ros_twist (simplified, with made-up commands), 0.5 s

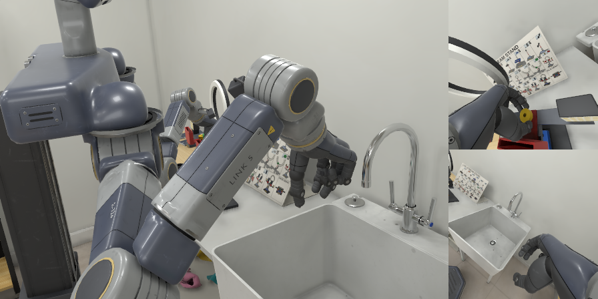R 348 -330 494, -7 16 -98, 91 42 0, 35, tips 15 22 124, 23 71 126, 7 72 126, -10 41 66, -21 39 60. L 412 587 244, -2 4 -100, -88 -47 0, 23, tips 15 -27 124, 24 -64 125, 6 -66 125, -10 -43 56, -22 -42 51. Base. Camera 61 -929 828, 23 91 -36, 96 -27 -8

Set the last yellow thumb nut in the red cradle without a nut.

right_twist: {linear: {x: 0.000, y: 0.001, z: 0.000}, angular: {x: 0.00, y: 0.00, z: 0.00}}
right_gripper: {position: 0.035}
right_thumb: {thumb_x: 0.000, thumb_y: 0.000, thumb_z: 0.000}
right_index: {index_x: 0.000, index_y: 0.000, index_z: 0.000}
right_middle: {middle_x: 0.000, middle_y: 0.000, middle_z: 0.000}
right_ring: {ring_x: 0.000, ring_y: 0.000, ring_z: 0.000}
right_little: {little_x: 0.000, little_y: 0.000, little_z: 0.000}
left_twist: {linear: {x: 0.001, y: -0.001, z: 0.000}, angular: {x: -0.01, y: 0.00, z: 1.62}}
left_gripper: {position: 0.035}
left_thumb: {thumb_x: 0.000, thumb_y: 0.010, thumb_z: 0.000}
left_index: {index_x: 0.001, index_y: -0.015, index_z: 0.000}
left_middle: {middle_x: 0.000, middle_y: -0.011, middle_z: 0.000}
left_ring: {ring_x: 0.000, ring_y: 0.002, ring_z: 0.008}
left_little: {little_x: -0.001, little_y: 0.000, little_z: 0.005}
cmd_vel: {linear: {x: 0.000, y: 0.000}, angular: {z: 0.000}}
